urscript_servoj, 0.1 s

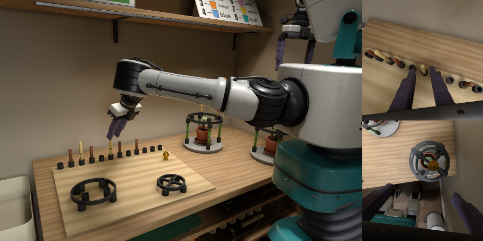R joints 140 26 -109 76 132 -106 48, 440 -160 431, 0 0 -100, 0 -100 0, 128. L joints 107 65 -119 80 -108 61 63, 580 563 126, 38 33 -86, 66 -75 0, 30. Torso joints 393. Base. Camera -413 571 483, 92 -28 -28, -28 -96 5
servoj([2.4513, 0.4574, -1.9087, 1.3224, 2.3045, -1.8510, 0.8342]) # right
rq_move(0) # right
servoj([1.8666, 1.1413, -2.0827, 1.3900, -1.8805, 1.0722, 1.0929]) # left
rq_move(196) # left
set_torso([0.393])
set_base([0.000, 0.000, 0.0000])

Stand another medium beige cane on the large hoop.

servoj([2.4511, 0.4568, -1.9087, 1.3215, 2.3045, -1.8513, 0.8339]) # right
servoj([1.8594, 1.1361, -2.0827, 1.3816, -1.8798, 1.0655, 1.0930]) # left
